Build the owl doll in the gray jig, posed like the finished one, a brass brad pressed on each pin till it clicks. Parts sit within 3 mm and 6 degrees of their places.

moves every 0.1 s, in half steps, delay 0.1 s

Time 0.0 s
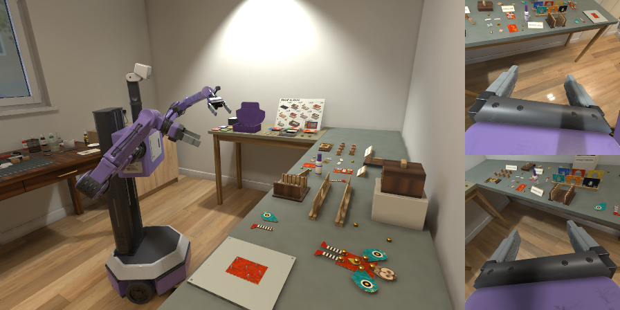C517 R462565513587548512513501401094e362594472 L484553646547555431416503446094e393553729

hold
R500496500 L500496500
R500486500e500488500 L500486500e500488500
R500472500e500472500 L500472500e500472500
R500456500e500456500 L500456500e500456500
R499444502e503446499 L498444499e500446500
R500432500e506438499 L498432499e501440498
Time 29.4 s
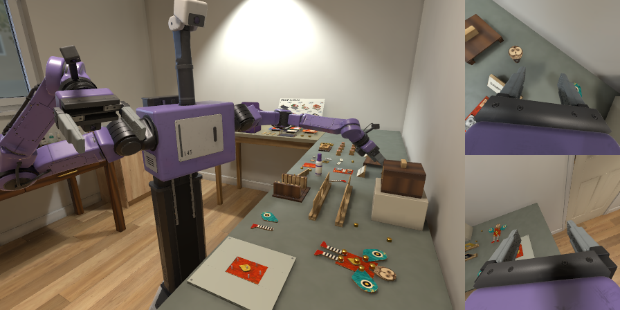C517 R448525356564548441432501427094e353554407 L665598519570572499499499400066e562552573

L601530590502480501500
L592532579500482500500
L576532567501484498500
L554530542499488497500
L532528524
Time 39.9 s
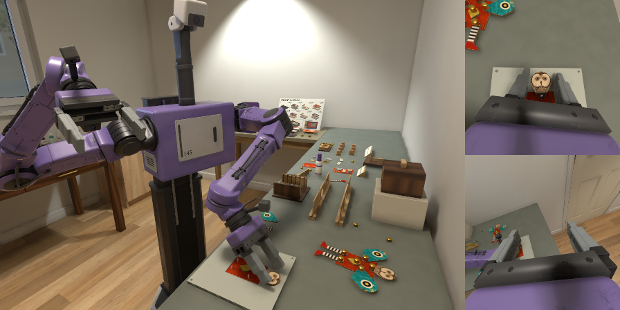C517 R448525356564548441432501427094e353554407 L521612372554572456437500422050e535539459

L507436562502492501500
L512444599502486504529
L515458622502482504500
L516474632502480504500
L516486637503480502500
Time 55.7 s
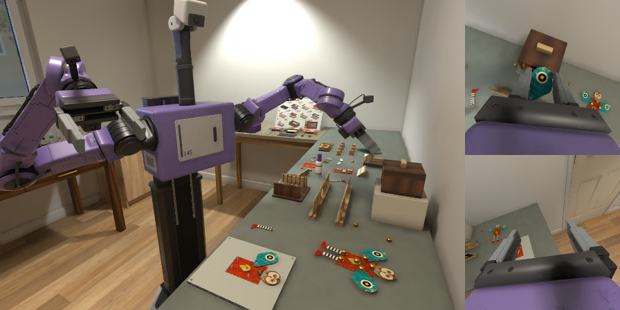C517 R448525356564548441432501427094e353554407 L613562449564573477466500406044e570513546

L386506408500528500500
L386510408500528500500
L386514408499530502500
L386518408499530502500
L386520408499530502500
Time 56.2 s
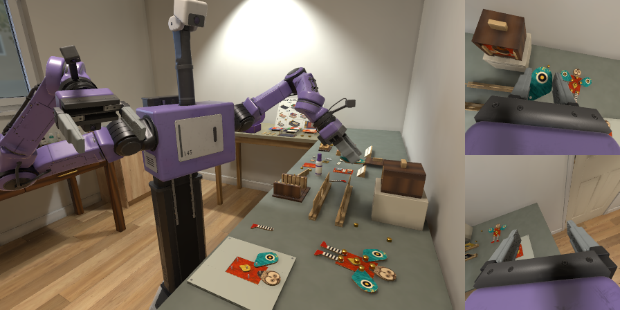C517 R448525356564548441432501427094e353554407 L589563429559573465448501415044e569506532

L384524410499528502500
L384526410499528502500
L386530411499528502500
L387532409499528502500
L389536410500528500500
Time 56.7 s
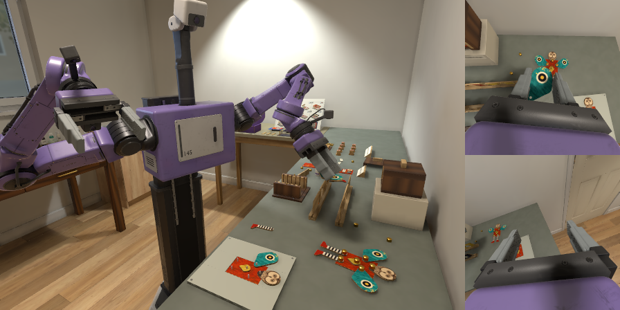C517 R448525356564548441432501427094e353554407 L566568411550573454432501427044e567503513

L389540410499528502500
L388544412498528499500
L388546412497528501500
L388548415497526501500
L390552416499526502500
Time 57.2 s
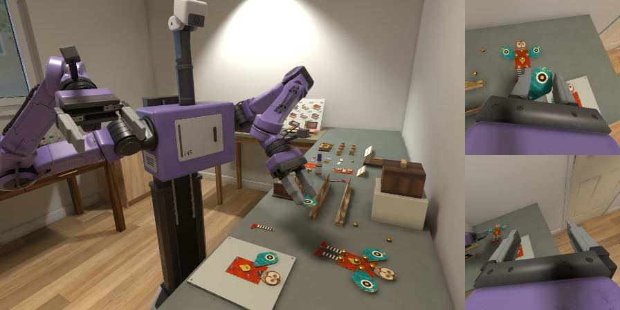C517 R448525356564548441432501427094e353554407 L542577392540573445419501442044e560506493

L392558417499526502500
L396562418500526500500
L397568420499526502500
L402574424499526502500
L406584429497524501500
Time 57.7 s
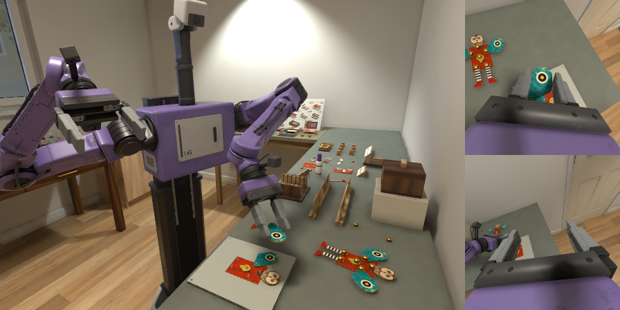C517 R448525356564548441432501427094e353554407 L520589375529574439409501458044e550516474

L417590436497520501500
L436588451498516499500
L457578467
L478558483500506500500
L491540492
